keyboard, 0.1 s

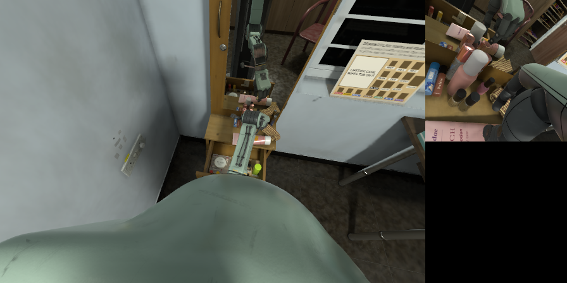R 235 787 545, 6 100 -2, 62 -2 79, 15, tips 19 32 148, 21 80 150, 8 53 89, -14 49 80. Base. Camera 1005, 0 86 51, 100 0 0

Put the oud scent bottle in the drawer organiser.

> w1
